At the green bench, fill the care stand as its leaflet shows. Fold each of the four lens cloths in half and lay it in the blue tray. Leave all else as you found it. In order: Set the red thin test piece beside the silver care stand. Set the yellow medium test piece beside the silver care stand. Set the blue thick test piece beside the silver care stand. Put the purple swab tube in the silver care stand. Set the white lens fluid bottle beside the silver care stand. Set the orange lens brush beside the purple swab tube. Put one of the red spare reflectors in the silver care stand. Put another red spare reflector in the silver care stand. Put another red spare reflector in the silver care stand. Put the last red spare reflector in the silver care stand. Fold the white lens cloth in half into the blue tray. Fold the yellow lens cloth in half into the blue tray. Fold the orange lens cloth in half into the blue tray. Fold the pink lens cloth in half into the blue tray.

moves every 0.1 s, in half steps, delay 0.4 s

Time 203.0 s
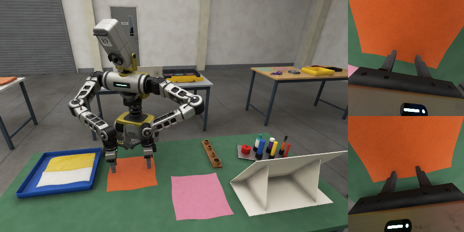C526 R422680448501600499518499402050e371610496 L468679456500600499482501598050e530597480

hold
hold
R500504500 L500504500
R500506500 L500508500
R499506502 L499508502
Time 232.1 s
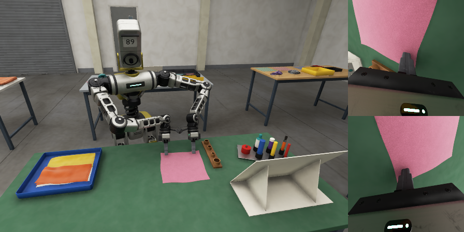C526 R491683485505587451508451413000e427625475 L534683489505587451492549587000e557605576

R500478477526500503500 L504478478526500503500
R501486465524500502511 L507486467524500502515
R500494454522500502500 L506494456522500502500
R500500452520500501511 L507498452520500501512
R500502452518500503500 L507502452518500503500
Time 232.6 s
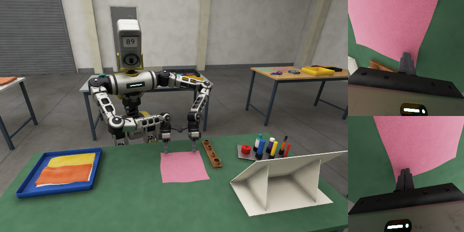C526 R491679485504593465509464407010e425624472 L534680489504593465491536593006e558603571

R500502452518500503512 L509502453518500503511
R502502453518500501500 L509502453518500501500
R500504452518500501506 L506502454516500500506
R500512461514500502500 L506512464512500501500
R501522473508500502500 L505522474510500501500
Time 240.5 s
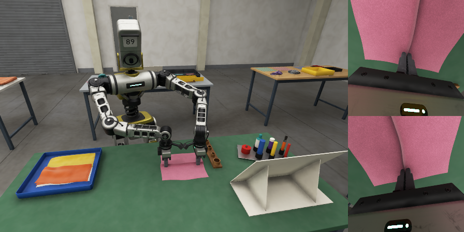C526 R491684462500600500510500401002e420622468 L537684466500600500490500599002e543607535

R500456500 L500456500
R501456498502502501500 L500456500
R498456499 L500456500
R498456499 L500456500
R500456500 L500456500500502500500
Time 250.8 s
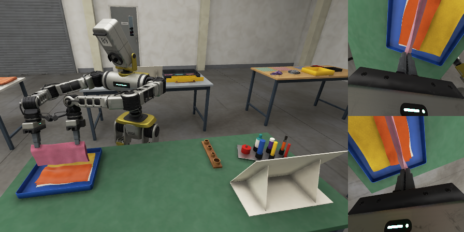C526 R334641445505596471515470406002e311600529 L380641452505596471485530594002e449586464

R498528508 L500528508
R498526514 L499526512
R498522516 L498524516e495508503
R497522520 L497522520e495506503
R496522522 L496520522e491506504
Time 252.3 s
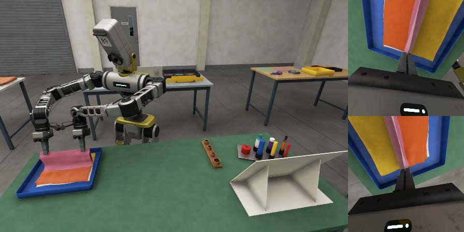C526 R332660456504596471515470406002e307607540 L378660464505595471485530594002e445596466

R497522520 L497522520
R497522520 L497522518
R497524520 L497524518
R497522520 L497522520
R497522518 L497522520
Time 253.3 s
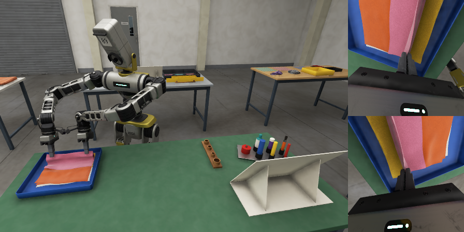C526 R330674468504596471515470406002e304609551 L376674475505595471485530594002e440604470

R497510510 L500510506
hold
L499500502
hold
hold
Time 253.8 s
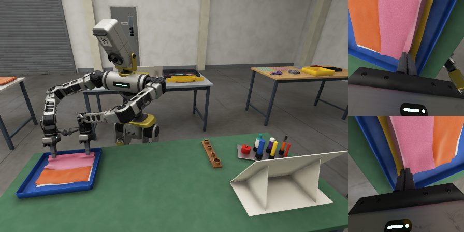C526 R330678472505596471515470406002e303610554 L375678479505595471485530594002e439607472

R500500500 L499500502
R499500502
R499500504 L501500504
R499500504
L499500502
R500500500500500500510 L500500500500500500510
R500498500500500500508 L500500500500500500508
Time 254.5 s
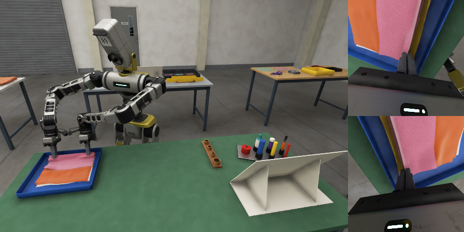C526 R329678472505596471515470406002e303610555 L375678480505596471485530594002e438607472

R500498500500500500504 L500498500500500500504
R500496500 L500496500
R500496500500500500506 L500496500500500500506
L500498500
R500498500 L500498500
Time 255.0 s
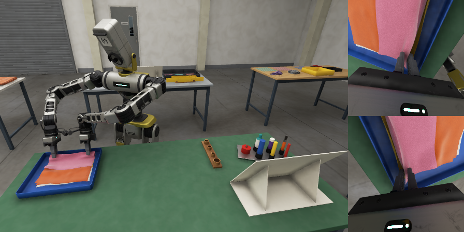C526 R329678472505596471515470406016e303610555 L375678480505596471485530594016e438607472

hold
hold
hold
R499488502 L500488500
R499474502 L499474502
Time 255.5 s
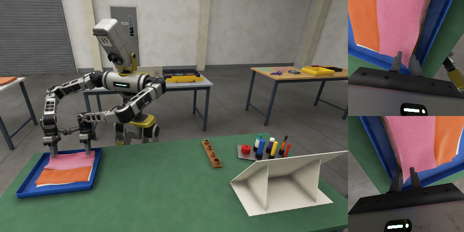C526 R329677472505596471515470406022e303609555 L375677480505596471485530594022e438607472

R501460502 L499460502e500476494
R502452501500500500504 L500450500500500500503e500470492
R503446495502500501500 L503446495502500501500e508468488
R506444487504500499508 L508444488504500501506
R512446478506500500500 L510446478506500500500
R514450473508500502506 L514452473508500500506
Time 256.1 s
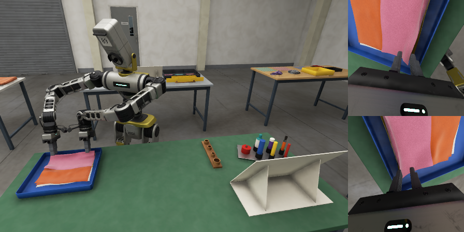C526 R330670473505595471515470406022e302607556 L375670480505595471485530594024e439602471

R515452469510500503500 L514454471508500500500
R515452469508500502506 L514452471508500502506
R514452471508500500500e512478454 L515452469508500502500
R514454471508500500504 L514454471508500500505
R514458473508500502500 L513458475508500500500
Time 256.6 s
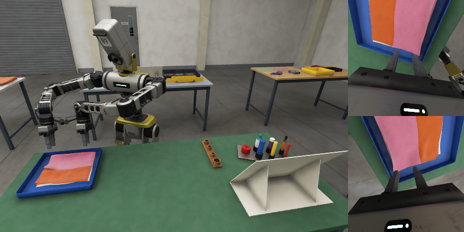C526 R332656468504597476515475404037e303604547 L378656475504597476485525596037e445595466

R511464476506500502503 L511462476506500502500
R507470481504500501500 L510470480504500501500
R505480489504500501500 L506480487
R503490495 L502490494502500501500
L501498498502500501503
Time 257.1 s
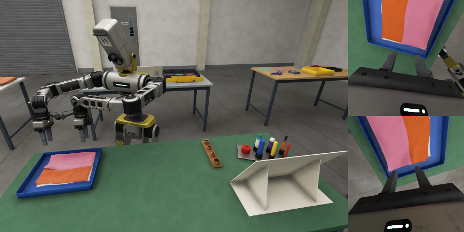C526 R336643460503599483515483403050e308599534 L382643467503599483485517597048e452589463

hold
L500500500
hold
hold
hold
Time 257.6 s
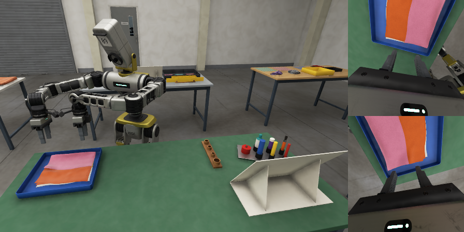C526 R337639458502599485515485402050e309597531 L383639465502599486485515598051e453588462

hold
hold
hold
hold
hold
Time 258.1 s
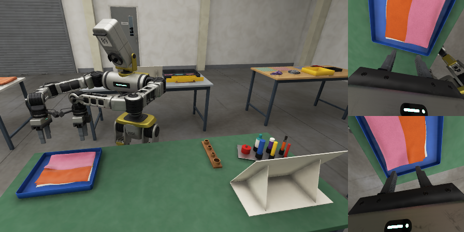C526 R337639458502599485515485402050e309598531 L383639465502599485485515598051e453588462

hold
hold
hold
hold
hold
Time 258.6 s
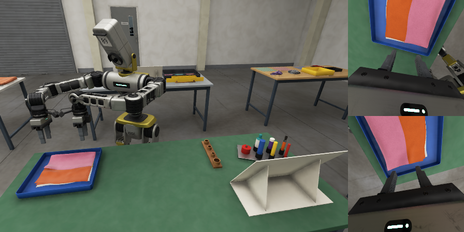C526 R337639458502599485515485402050e309598531 L383639465502599485485515598051e453588462

done
